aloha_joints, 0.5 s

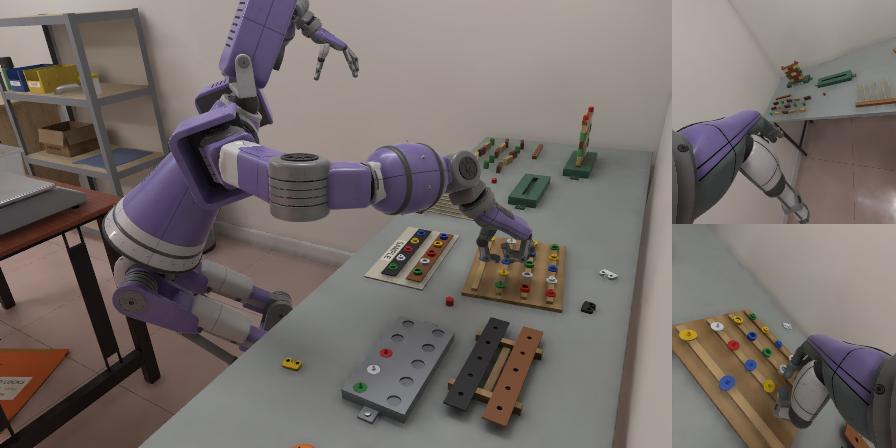R joints 141 70 -111 95 68 -55 47, 602 -404 44, -1 0 -100, 97 -25 0, 6, tips 17 32 106, 18 62 108, 7 44 74, -10 40 66. L joints 52 101 31 118 103 -94 33, 391 349 309, 0 0 -100, -100 0 0, 96, tips 15 12 123, 21 -106 124, 4 -106 125, -13 -107 122. Torso joints 265. Camera 202 -1178 541, 9 90 -43, 99 -13 -6
[0.913, 1.756, 0.543, 2.057, 1.805, -1.640, 0.576, 1.00, 0.015, 0.012, 0.123, 0.021, -0.106, 0.124, 0.004, -0.106, 0.125, -0.013, -0.107, 0.122, 2.460, 1.227, -1.940, 1.650, 1.182, -0.957, 0.826, 0.06, 0.017, 0.032, 0.106, 0.018, 0.062, 0.108, 0.007, 0.044, 0.074, -0.010, 0.040, 0.066, 0.265]

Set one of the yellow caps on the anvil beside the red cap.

[0.914, 1.755, 0.543, 2.057, 1.804, -1.640, 0.576, 1.00, 0.015, 0.012, 0.123, 0.021, -0.106, 0.124, 0.004, -0.106, 0.125, -0.013, -0.107, 0.122, 2.442, 1.206, -1.936, 1.633, 1.175, -0.940, 0.842, 0.07, 0.017, 0.032, 0.106, 0.018, 0.062, 0.108, 0.007, 0.044, 0.074, -0.010, 0.040, 0.066, 0.265]
